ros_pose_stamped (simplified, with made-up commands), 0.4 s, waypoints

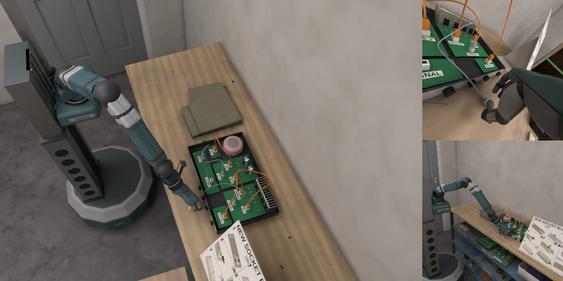R 428 -592 22, 9 -4 -99, 43 -90 8, 11, tips 17 28 106, 17 66 108, 6 43 74. Base. Camera 324 -1172 1410, 17 53 -83, 95 -31 0
pose: {position: {x: 0.4285, y: -0.5925, z: 0.0221}, orientation: {x: 0.973, y: 0.224, z: 0.041, w: 0.031}}
gripper: {position: 0.0115}
thumb: {thumb_x: 0.0173, thumb_y: 0.0280, thumb_z: 0.1062}
index: {index_x: 0.0174, index_y: 0.0656, index_z: 0.1075}
middle: {middle_x: 0.0064, middle_y: 0.0434, middle_z: 0.0740}
base: {forward: 0.0000, left: 0.0000, turn_left: 0.000}

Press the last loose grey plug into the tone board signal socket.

pose: {position: {x: 0.4263, y: -0.5912, z: 0.0087}, orientation: {x: 0.972, y: 0.208, z: 0.072, w: 0.085}}
gripper: {position: 0.0114}
thumb: {thumb_x: 0.0172, thumb_y: 0.0278, thumb_z: 0.1063}
index: {index_x: 0.0170, index_y: 0.0656, index_z: 0.1074}
middle: {middle_x: 0.0064, middle_y: 0.0434, middle_z: 0.0742}
